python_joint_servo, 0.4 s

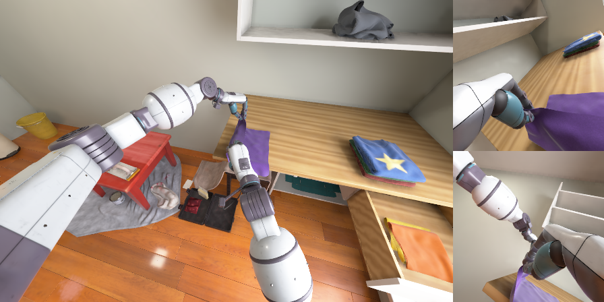R joints 23 5 -21 129 -21 -29 24, 663 -16 901, 81 21 -54, 54 5 84, 0, tips 21 49 153, 29 62 155, 5 60 154. L joints 100 23 -71 69 98 -43 -33, 916 -82 905, 12 -31 -94, -42 84 -33, 0, tips 21 -49 153, 30 -64 155, 6 -61 154. Torso joints 402. Base. Head 0 46. Camera 228 0 1353, 69 0 -72, 0 -100 0
right.servo_j([0.409, 0.090, -0.366, 2.257, -0.367, -0.512, 0.424])
right.gripper.move(0.000)
right.move_thumb(0.021, 0.049, 0.153)
right.move_index(0.029, 0.062, 0.155)
right.move_middle(0.005, 0.060, 0.154)
left.servo_j([1.752, 0.398, -1.241, 1.199, 1.706, -0.747, -0.570])
left.gripper.move(0.000)
left.move_thumb(0.021, -0.049, 0.153)
left.move_index(0.030, -0.064, 0.155)
left.move_middle(0.006, -0.061, 0.154)
torso.move(0.402)
base.move(0.000, 0.000, 0.000)
head.move(0.000, 0.804)

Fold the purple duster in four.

right.servo_j([0.394, 0.158, -0.331, 2.290, -0.328, -0.528, 0.443])
right.move_thumb(0.025, 0.080, 0.140)
right.move_index(0.029, 0.041, 0.145)
right.move_middle(0.007, 0.051, 0.149)
left.servo_j([1.788, 0.359, -1.298, 1.199, 1.657, -0.738, -0.487])
left.move_thumb(0.025, -0.079, 0.140)
left.move_index(0.028, -0.042, 0.145)
left.move_middle(0.007, -0.052, 0.149)
head.move(0.001, 0.804)
